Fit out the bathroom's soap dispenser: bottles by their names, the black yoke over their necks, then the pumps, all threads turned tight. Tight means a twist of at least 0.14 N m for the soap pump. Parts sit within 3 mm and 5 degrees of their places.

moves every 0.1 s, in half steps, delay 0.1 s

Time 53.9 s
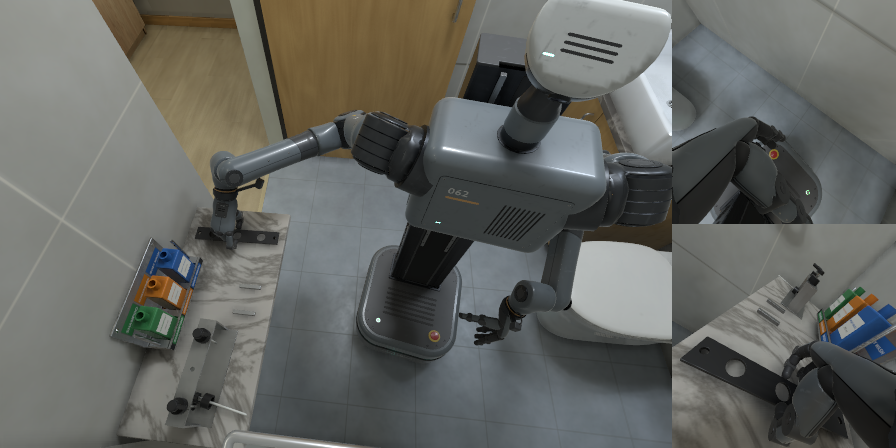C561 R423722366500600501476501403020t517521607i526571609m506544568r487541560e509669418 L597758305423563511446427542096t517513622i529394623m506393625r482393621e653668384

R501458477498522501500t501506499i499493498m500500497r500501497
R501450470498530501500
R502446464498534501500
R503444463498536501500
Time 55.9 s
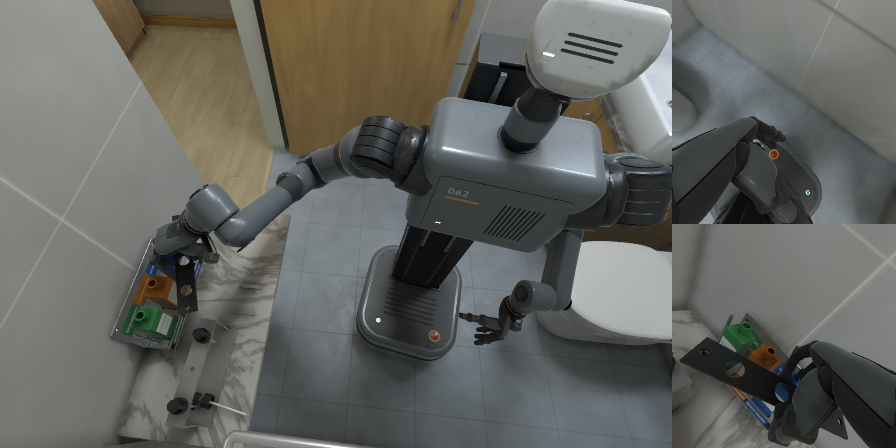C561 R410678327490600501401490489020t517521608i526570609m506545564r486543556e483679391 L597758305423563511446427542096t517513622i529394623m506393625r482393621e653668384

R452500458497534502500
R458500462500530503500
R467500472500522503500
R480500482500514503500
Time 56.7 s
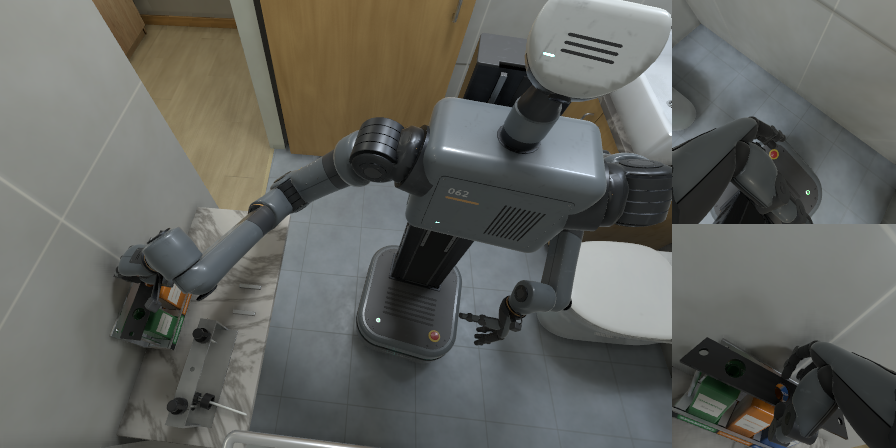C561 R395677315488599503404487525020t517521608i526570609m506545564r486543556e470676372 L597758305423563511446427542096t517513622i529394623m506393625r482393621e653668384

hold
hold
R499504498500502500500
R497508500
R496512501498502501500
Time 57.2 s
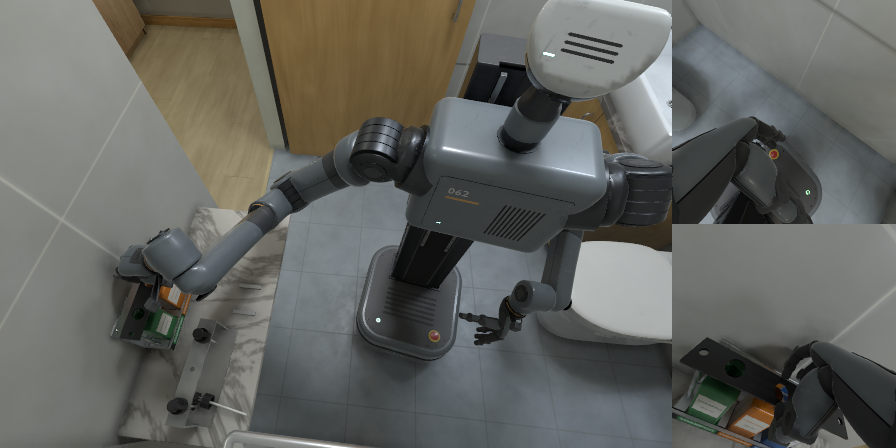C561 R395677315488599503404487526020t517521608i526570609m506545564r486543556e470676372 L597758305423563511446427542096t517513622i529394623m506393625r482393621e653668384

R494514502e500498507
R494514502498502501500
R498516501
R500516500
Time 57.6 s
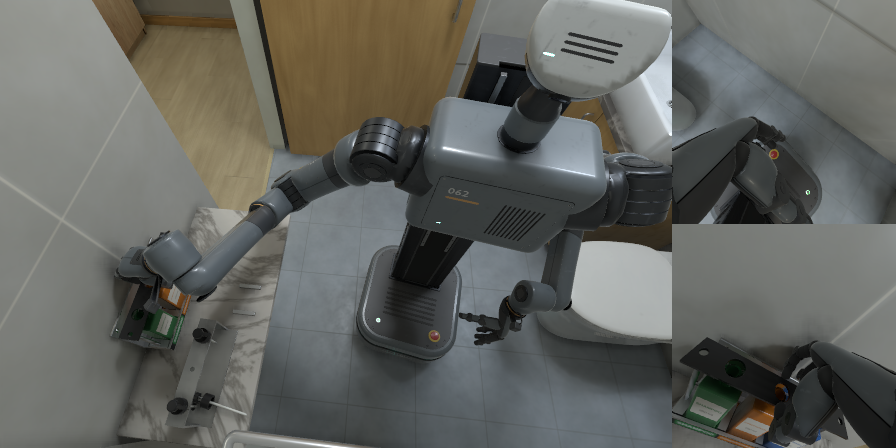C561 R394680315487599502405487527020t517521608i526570609m506545564r486543556e471676373 L597758305423563511446427542096t517513622i529394623m506393625r482393621e653668384

R500516500
R500516500
R500518500
R502516499500500503500
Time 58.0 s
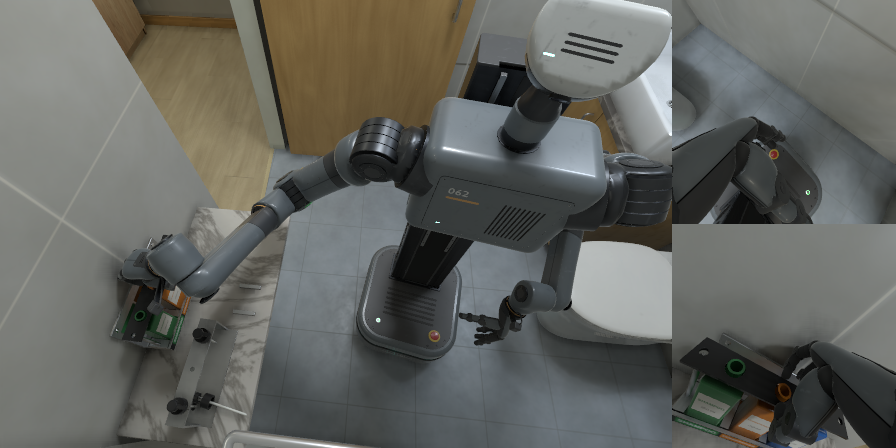C561 R394682315487599502405487527020t517521608i526570609m506545564r486543556e472677374 L597758305423563511446427542096t517513622i529394623m506393625r482393621e653668384

R500512500
R500506500
hold
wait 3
Rt501503499i500497499
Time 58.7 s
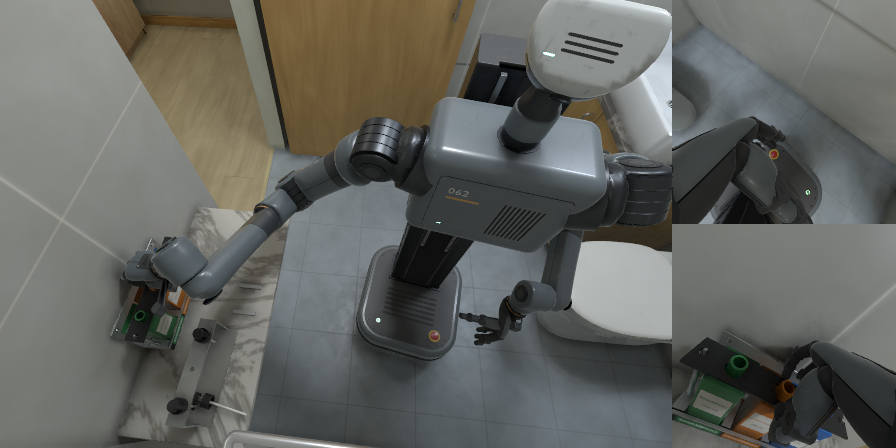C561 R394684315486599502405486527020t517521608i526570609m506545564r486543556e473678374 L597758305423563511446427542096t517513622i529394623m506393625r482393621e653668384

Rt500499500i500499500
Ri500501500
Rt500498500i500502500
Rt500496500i500505500m500500502r500499502
Rt500496500i500505500m500499505r500499505
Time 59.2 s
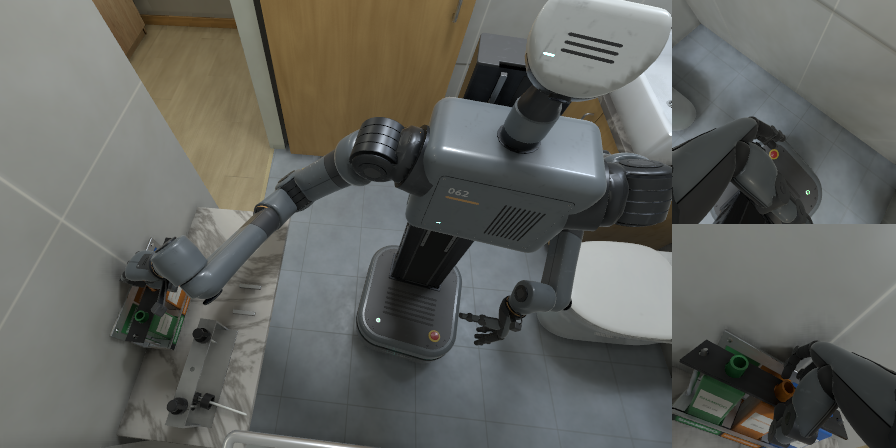C561 R394685315486599502405486527022t517520608i526571609m506545564r486543556e473678374 L597758305423563511446427542096t517513622i529394623m506393625r482393621e653668384

Rm500498507r500499505
Rm500499507r500499506
Rm500500506r500499505
Rr500499504
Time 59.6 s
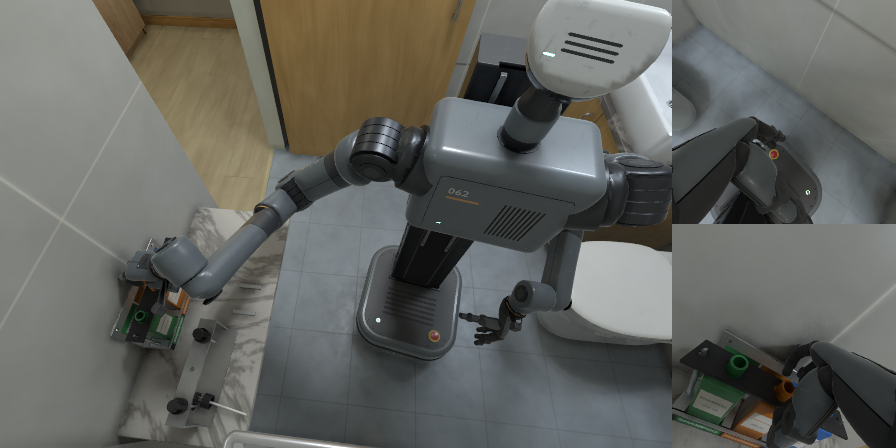C561 R394685315486599502405486527027t517516608i527576609m506543571r487541562e473678374 L597758305423563511446427542096t517513622i529394623m506393625r482393621e653668384

hold
Rr500500501
hold
R500498500
R500490500
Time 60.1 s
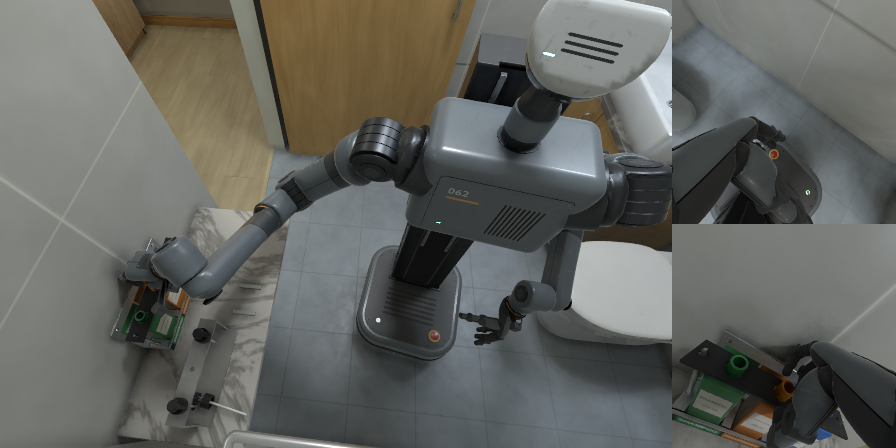C561 R394685315486599502405486527028t517516608i527576609m506544574r487540566e473678374 L597758305423563511446427542096t517513622i529394623m506393625r482393621e653668384

R503480500
R503468500
R502466499
R502474499
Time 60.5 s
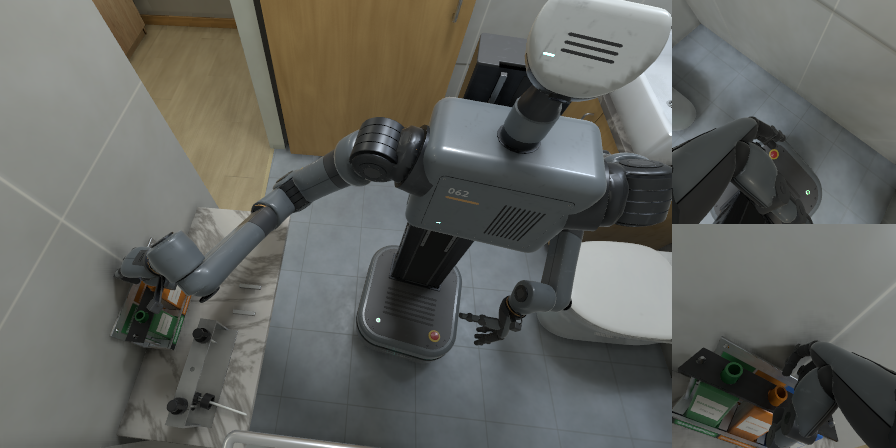C561 R394679315486599501405486527028t517516608i527576609m506544574r487540566e472677373 L597758305423563511446427542096t517513622i529394623m506393625r482393621e653668384

R504488495500496500500
R507496485500490500500
R513504466500478500500
R520506446503462500500e497494507
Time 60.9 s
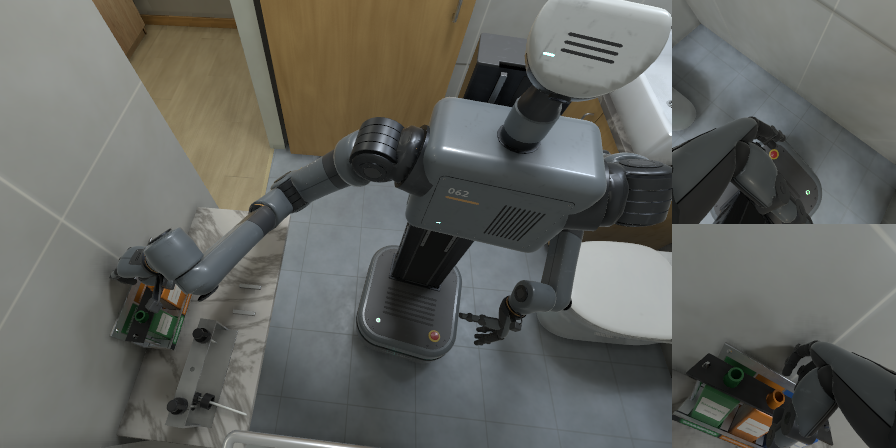C561 R395676313486599501403486522028t517516608i527576609m506544574r487540566e470676372 L597758305423563511446427542096t517513622i529394623m506393625r482393621e653668384

R527508429503448500500e496494508
R531510416502440499500e494494502
R533512409502434499500e492494496
R534510407502432499500e489490491
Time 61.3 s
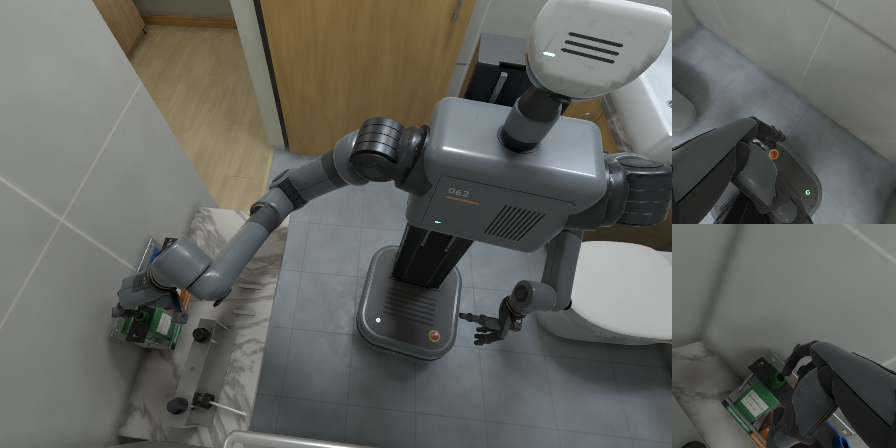C561 R401678296487599498402487483028t517516608i527576609m506544574r487540566e470675373 L597758305423563511446427542096t517513622i529394623m506393625r482393621e653668383

R534510404502432499500e485488486
R533510405500432500500e480484480
R534510407500432500500
R534510407502432499500
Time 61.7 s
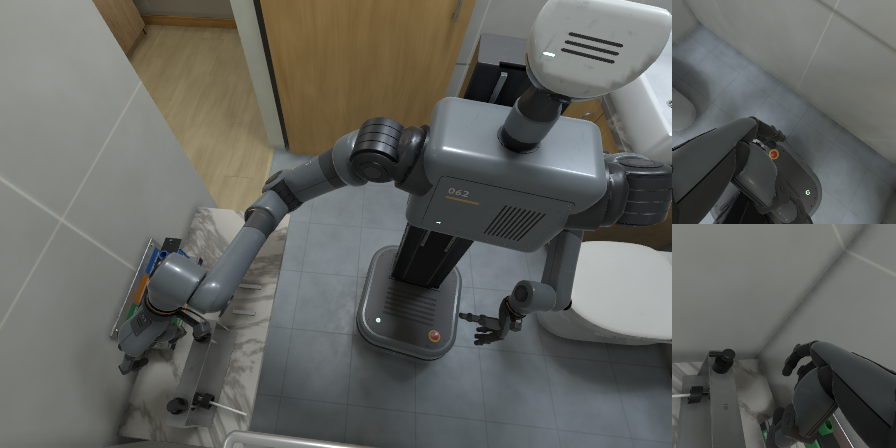C561 R408680276490599494423488437028t517516608i527576609m506544574r487540566e466673370 L597758305423563511446427542096t517513622i529394623m506393625r482393621e653668384

R530510412502438499500
R528508419499444498500
R522506438499456498500
R515504460500470500500
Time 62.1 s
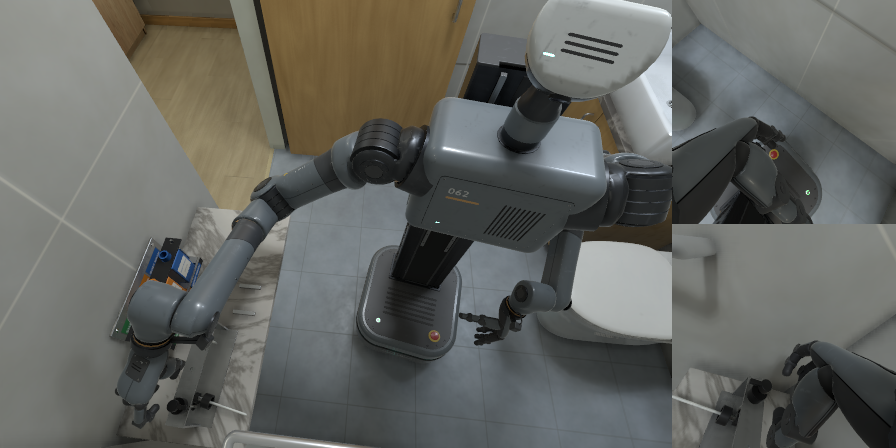C561 R414682258495600492457490410028t517516608i527576609m506544574r487540566e461668362 L597758305423563511446427542096t517513622i529394623m506393625r482393621e653668384

R506502478500484500500
R503502490499492498500
hold
hold
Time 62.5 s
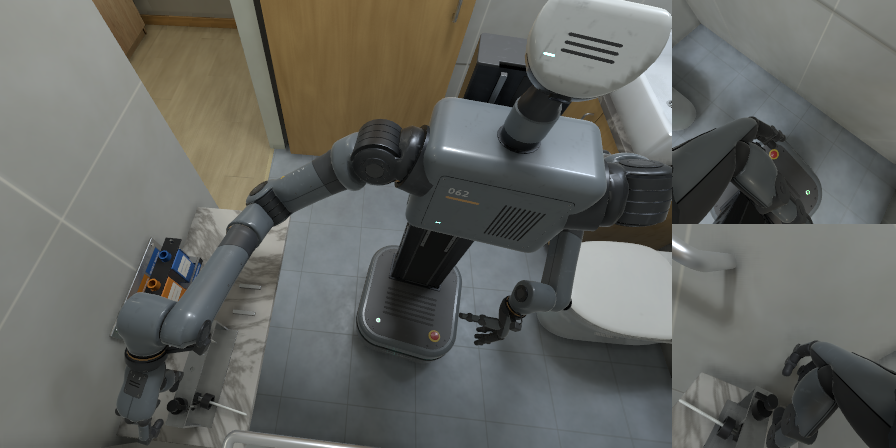C561 R416682254496600492468491406028t517516608i527576609m506544574r487540566e460666357 L597758305423563511446427542096t517513622i529394623m506393625r482393621e653668384

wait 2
Rt500500501i500501502m500500502
Rt500496507i500508509m500501512
Rt500486513i501518514m500510531
Rt500476512i502523511m500538545
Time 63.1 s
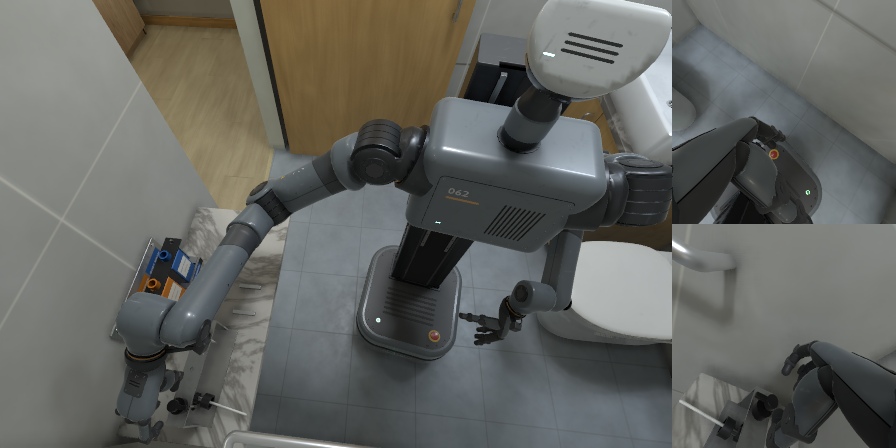C561 R416682254496600491467491406030t517515610i527579613m506543579r487540566e460666357 L597758305423563511446427542096t517513622i529394623m506393625r482393621e653668384

Rt500477506i501517505m500559535
Rm500544517
Ri500504499m500525501
Rm500511499
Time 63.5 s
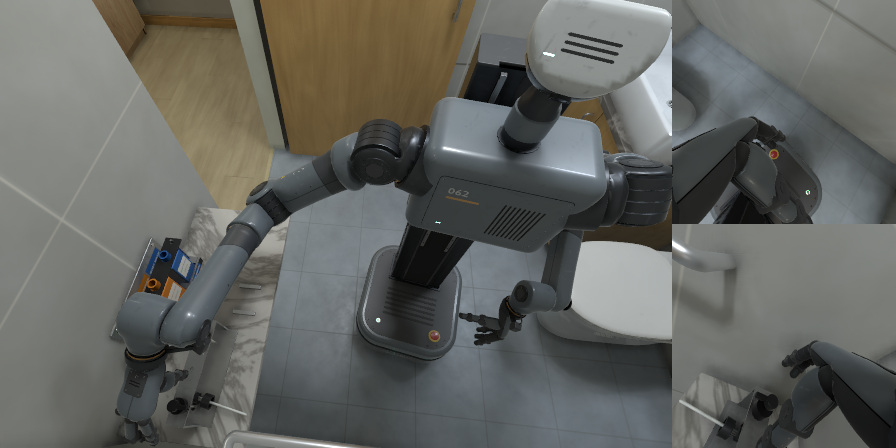C561 R416682254496600491467491406094t516489622i529604624m506596626r487540566e460666357 L597758305423563511446427542096t517513622i529394623m506393625r482393621e653668384

hold
Rt500502501i500499500m500501500
R500504500i500501500m500499500
R500506500t500507502i500501500
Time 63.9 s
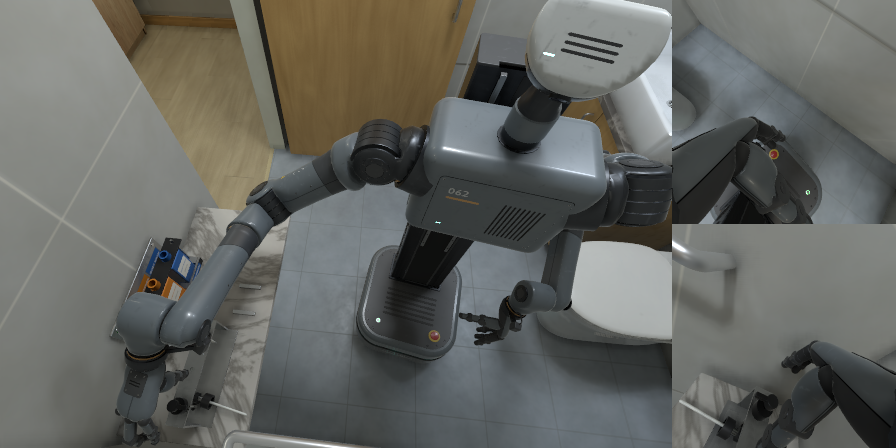C561 R416682254496600491467491406096t516488622i529602625m506606625r487540566e460666357 L597758305423563511446427542096t517513622i529394623m506393625r482393621e653668384

R500508500t500504501i500498499m500495500
R500508500500498500500t500505501i500495500m500494500
R500508500t500505500m500489500
R500508500t500506500i500495500m500494500
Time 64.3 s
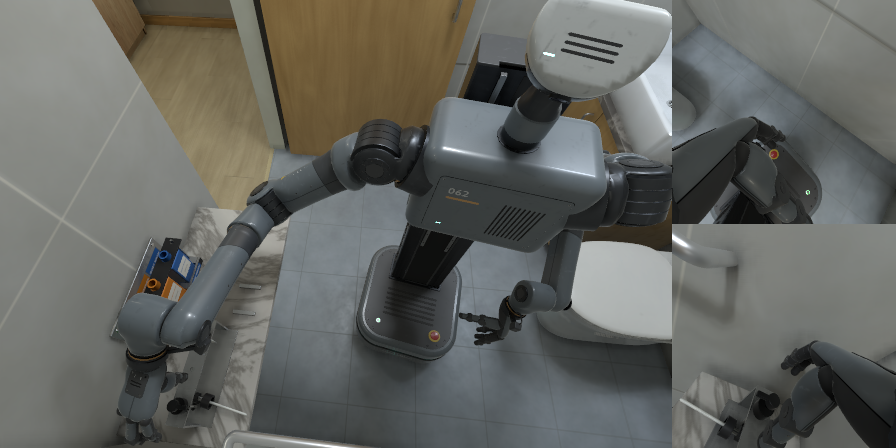C561 R416683254497600491468491406087t517495624i528597625m506600625r487540566e460666357 L597758305423563511446427542096t517513622i529394623m506393625r482393621e653668384

R502510499500498500500t500510500i499490500m500492500
R502510499t500511500i499489500m500494500
R500508500500498500500t500511500i499489500m500490500
R501508502t500501500i500501500m500499500
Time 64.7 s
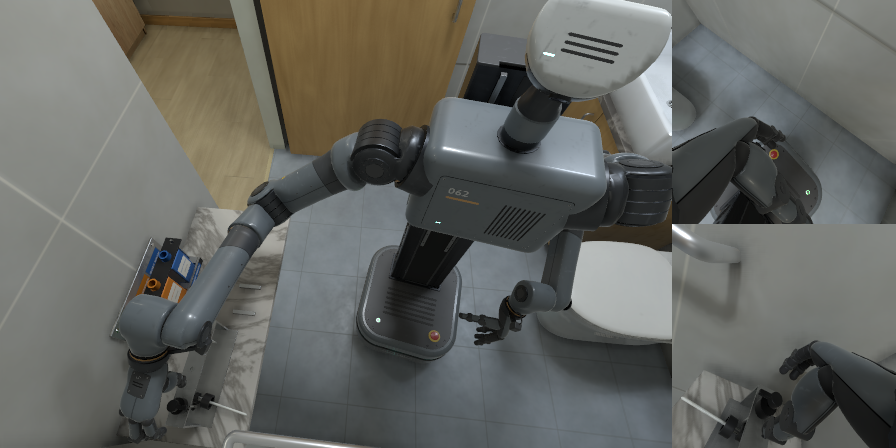C561 R416685254497600491469491405065t517506624i527586625m506590625r487540566e460667358 L597758305423563511446427542096t517513622i529394623m506393625r482393621e653668384

R501512502t500509500i500496500m500494500r500500499
R500518500498498501500t500501500m500496500r500500501
R500532500t500506500i499490500m500490500r500500501
R500542500t500504500i500495500m500494500
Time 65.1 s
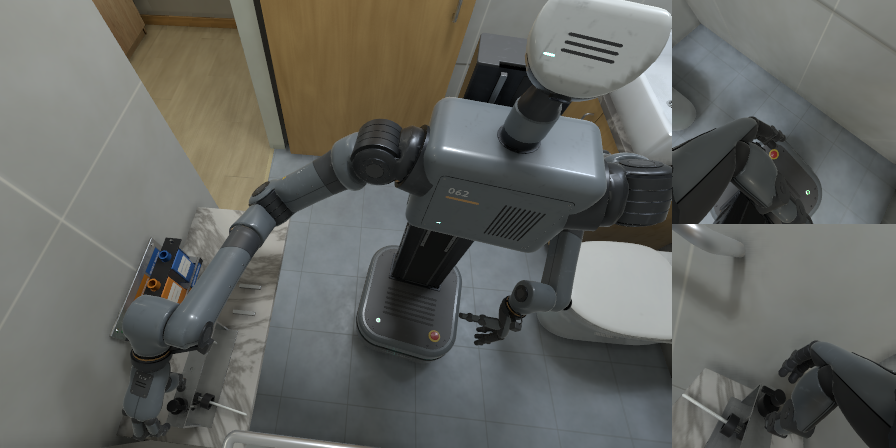C561 R416688254496599491470490405054t517512624i527581625m506583625r487540567e461667358 L597758305423563511446427542096t517513622i529394623m506393625r482393621e653668384

R500542500t500509500i499492500m500491500
R500532500t500510500i499489500m500488500
R500518500t500511500i499488500m500488500
Rt500509500i499493500m500494500
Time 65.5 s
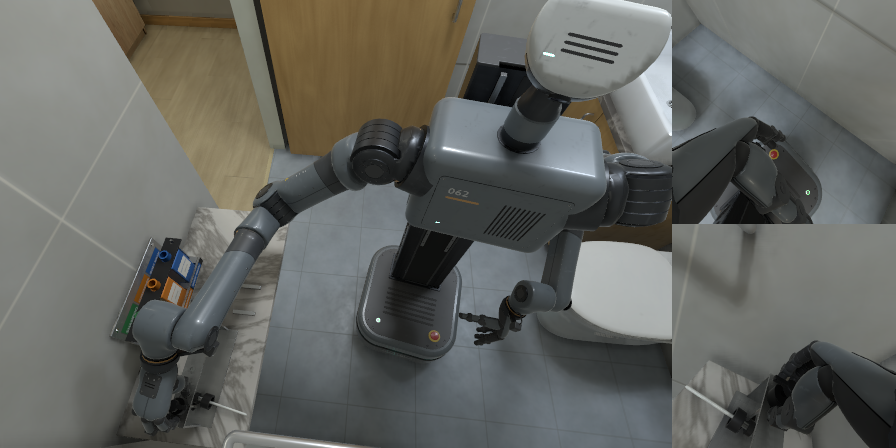C561 R416695254496600491470490405032t517522624i526570625m506570625r487540567e463670359 L597758305423563511446427542096t517513622i529394623m506393625r482393621e653668384

Rt500502499i500496499m500496499
Rt501510497i499493498m500495498r500500498
Rt502520494i499489497m500490496r500500497
Rt502523493i499489497r500500497
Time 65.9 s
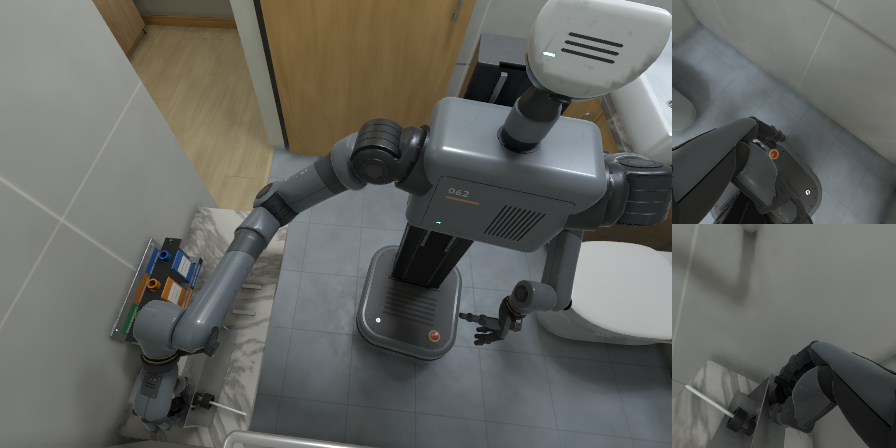C561 R416695254496600491470490405025t517524624i525565625m506566624r487540566e463670359 L597758305423563511446427542096t517513622i529394623m506393625r482393621e653668384

Ri499489497m500490497r500500497
Rt502520495r500500497
Rt503519495r500500497
Rt502518495i499490497m500491496r500500497
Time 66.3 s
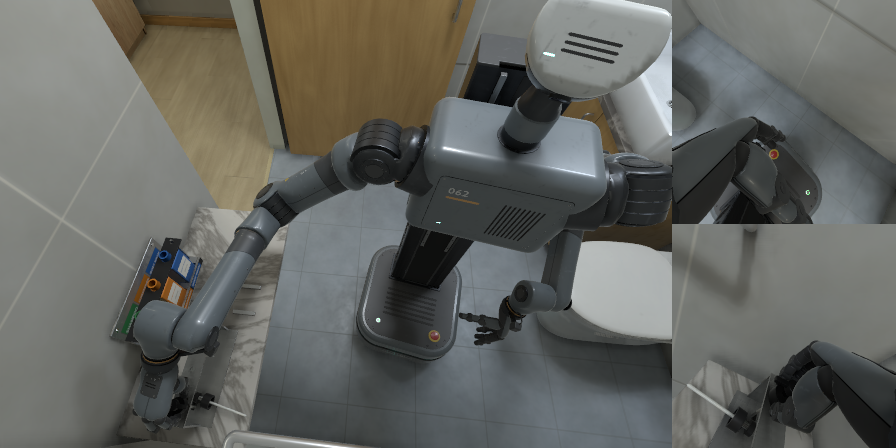C561 R416695254496600491470490405023t516526623i525565625m506566625r487540562e463670359 L597758305423563511446427542096t517513622i529394623m506393625r482393621e653668384

Rt502516496i499492498m500493497r500500497
R500492500t502515497
R500478500t502514497r500501498
R500456500
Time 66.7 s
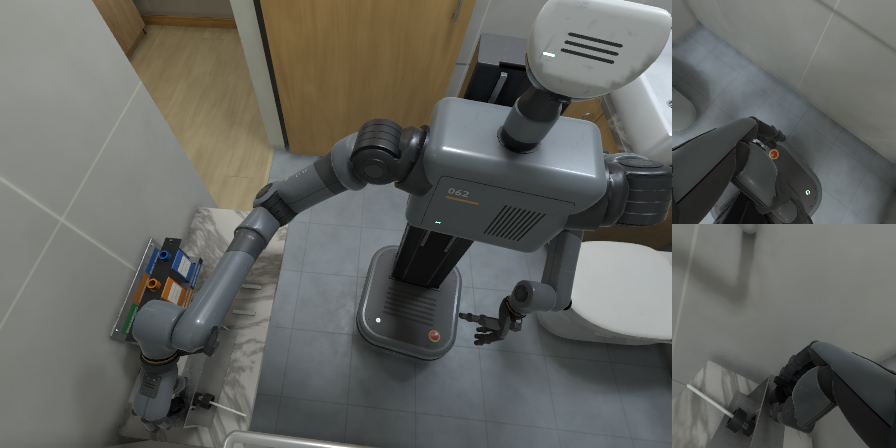C561 R416695254496600491470490405024t516525624i525565625m506566624r487540559e463670359 L597758305423563511446427542096t517513622i529394623m506393625r482393621e653668384

R500436500i499493498m500494498
R500420500t502514497r500501499
R501418502
R493424515r500501499
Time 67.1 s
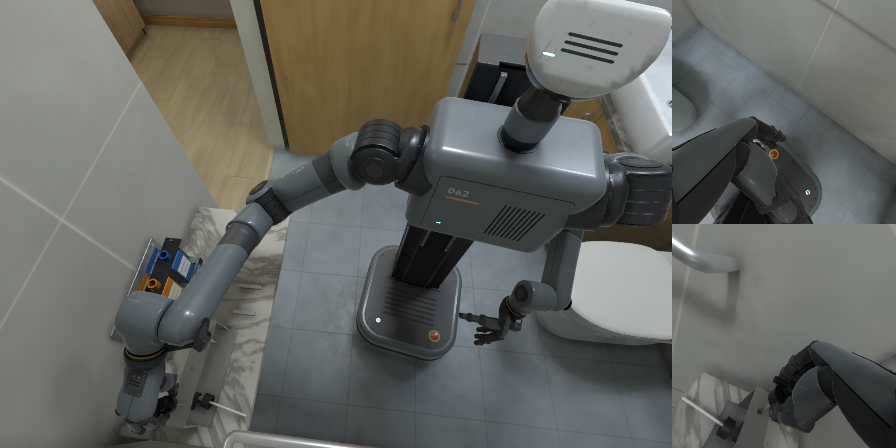C561 R416679254496599491470490405024t517525624i525565625m506565624r487542557e460666358 L597758305423563511446427542096t517513622i529394623m506393625r482393621e653668384

R483432532502498499500r500501499
R470446554
R458458572500496500500
R454464580500494500500
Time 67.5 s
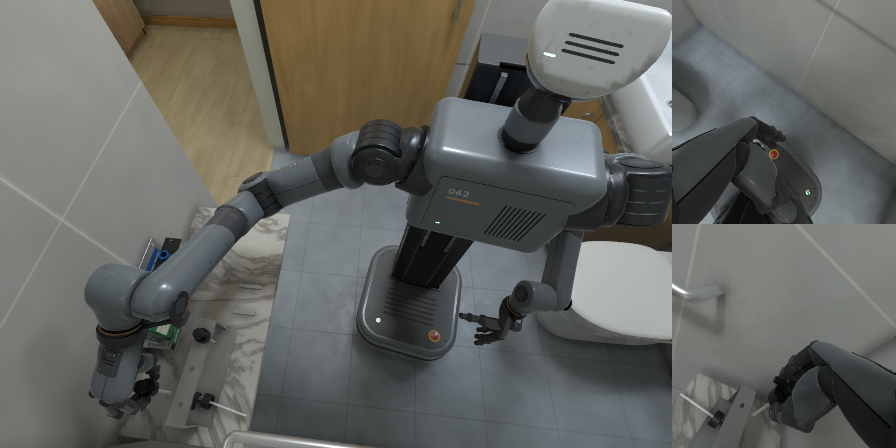C561 R411666262497600491471491405024t517525624i525565625m506565624r486543556e456660359 L597758305423563511446427542096t517513622i529394623m506393625r482393621e653668384

R454464583
R452466584500496500500
R454466583500496500500
R457466580502496499500
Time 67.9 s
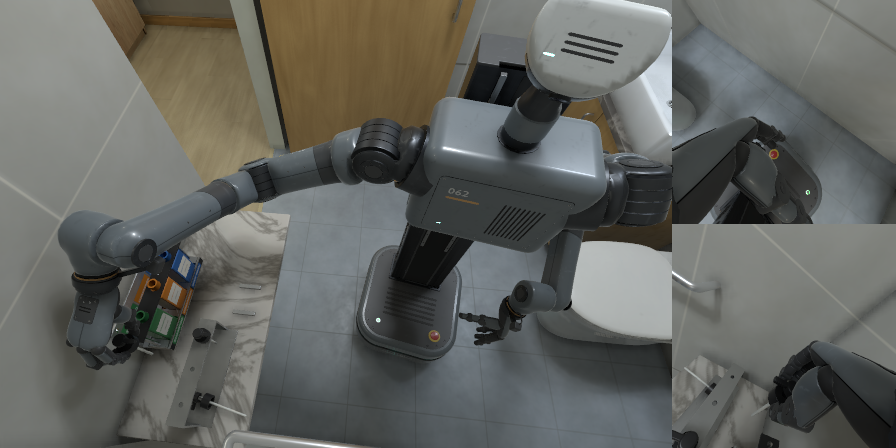C561 R401657280497599490475490404024t517525624i525565625m506565624r486543556e455657368 L597758305423563511446427542096t517513622i529394623m506393625r482393621e653668384

R459468576503496500500
R468476558
R478484538500498500500
R488492518
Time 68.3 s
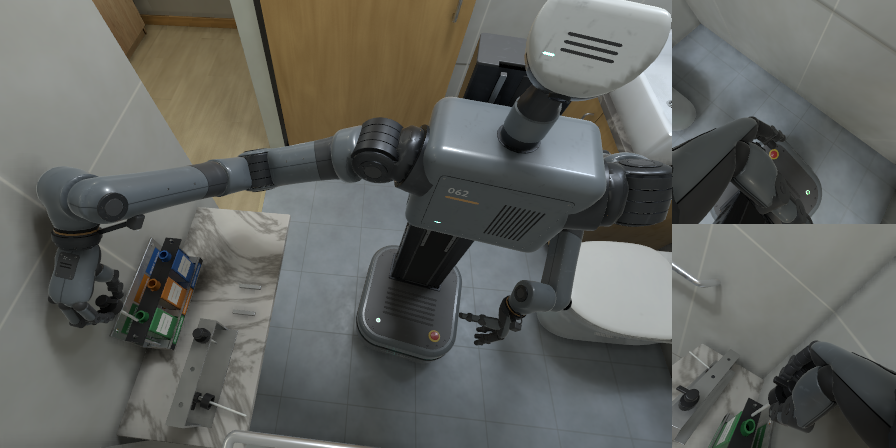C561 R394651294497600491477490403024t517525624i525565625m506565624r486543556e454654372 L597758305423563511446427542096t517513622i529394623m506393625r482393621e653668383

R496498508
hold
hold
hold
R499504498503502500500
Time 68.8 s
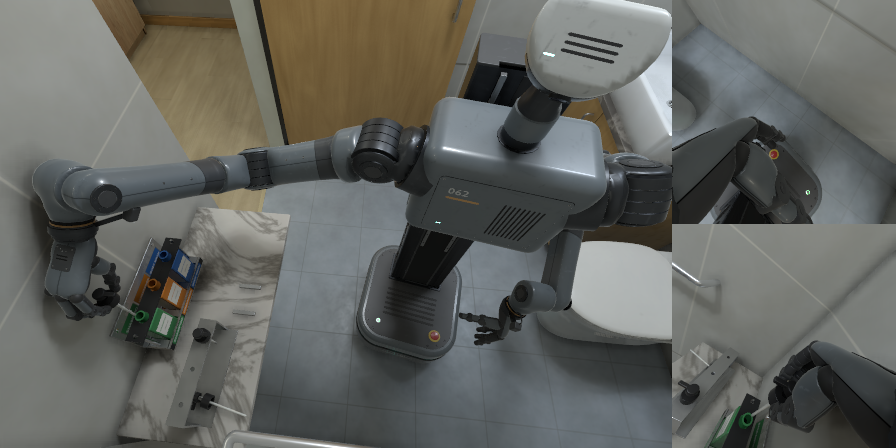C561 R393650296498600491478490403024t517525624i525565625m506565624r486543556e454653372 L597758305423563511446427542096t517513622i529394623m506393625r482393621e653668384

R499506498
R499510498503504498500
R500518500503504498500
R500528500
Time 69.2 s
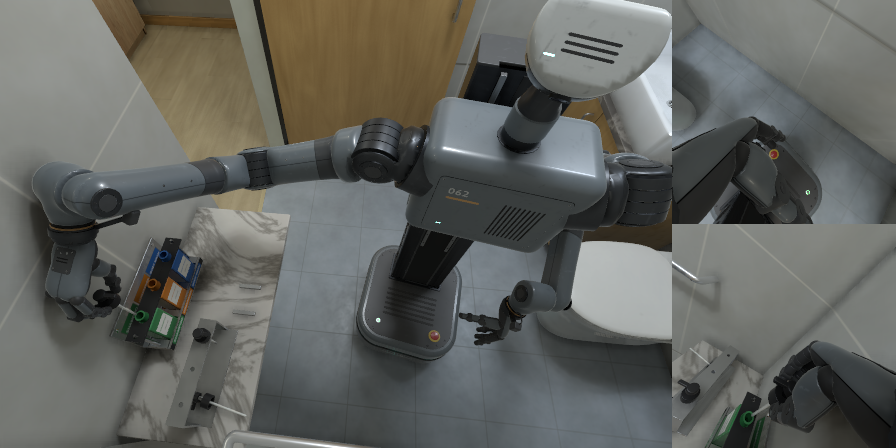C561 R392651296498600493475493403024t517525624i525565625m506565624r486543556e454653372 L597758305423563511446427542096t517513622i529394623m506393625r482393621e653668384

R500538500
R500552500
R502562499
R502568499
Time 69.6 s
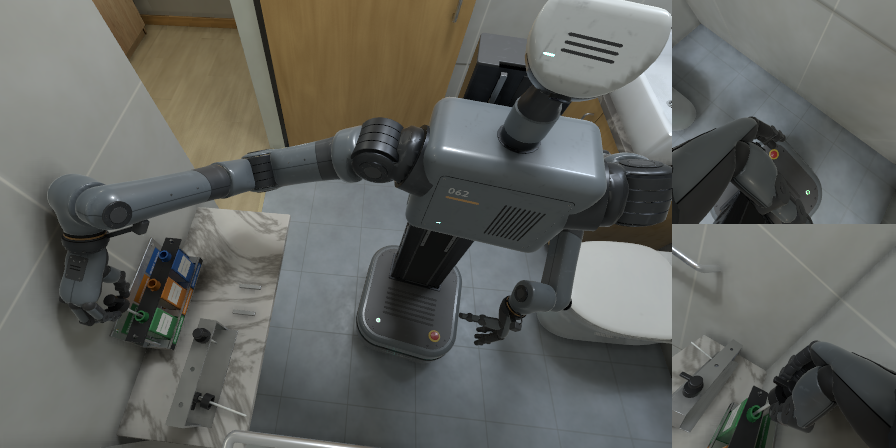C561 R392660296498600493475493403024t517525624i525565625m506565624r486543556e456656374 L597758305423563511446427542096t517513622i529394623m506393625r482393621e653668384

R500568500
R501554502
R501536502
R500520500
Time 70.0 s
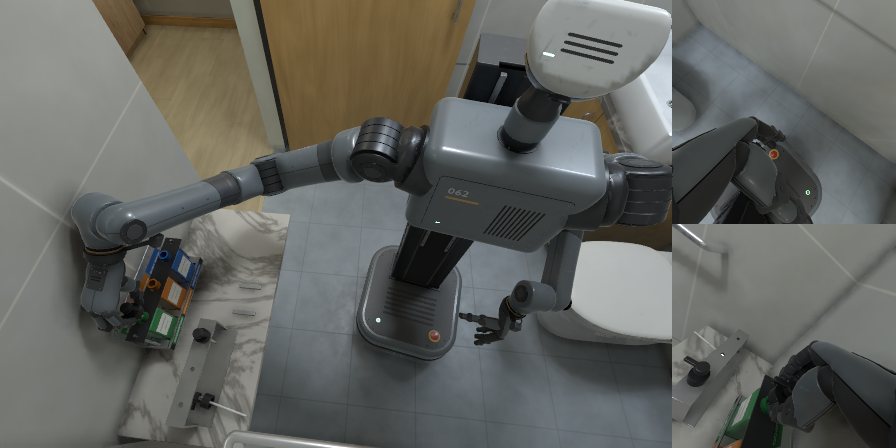C561 R392672296498600493475493403024t517525624i525565625m506565624r486543556e459662375 L597758305423563511446427542096t517513622i529394623m506393625r482393621e653668384

R500508500
hold
hold
R500502500
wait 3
R502502499500502500500
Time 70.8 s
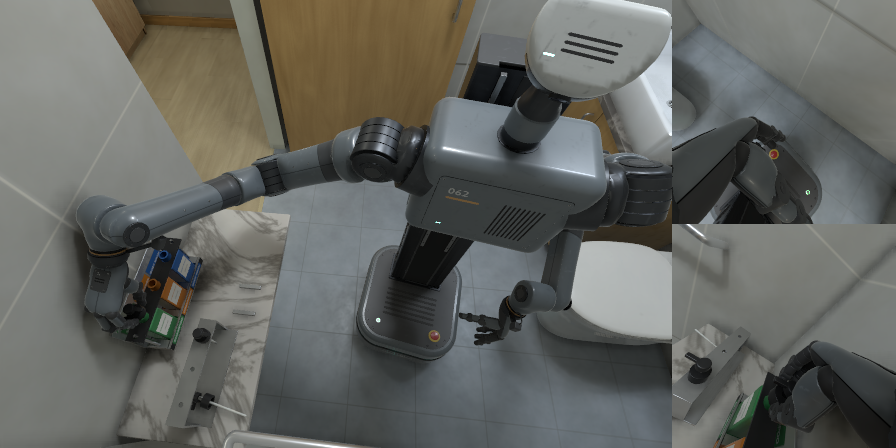C561 R392675297498600493475493403024t517525624i525565625m506565624r486543556e460663375 L597758305423563511446427542096t517513622i529394623m506393625r482393621e653668384

R500506497
R499512498
R500514500498500501500
R500514500
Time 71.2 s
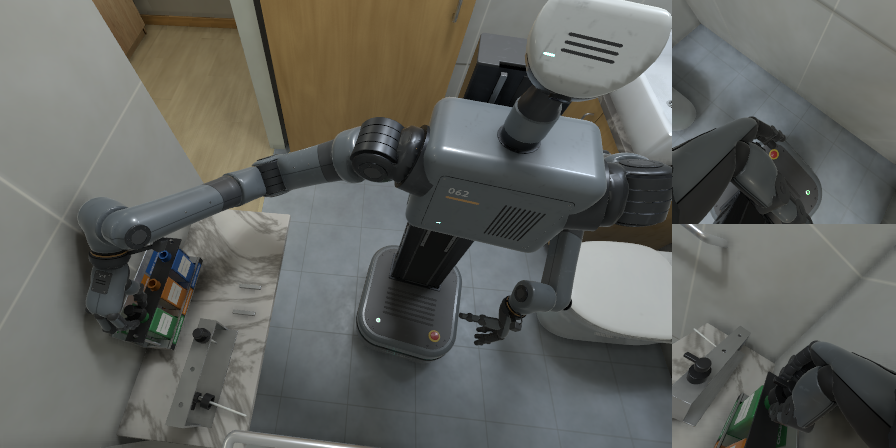C561 R392676296498600493474493404024t517525624i525565625m506565624r486543556e460663375 L597758305423563511446427542096t517513622i529394623m506393625r482393621e653668384

R500510500
R500506500
hold
hold
hold
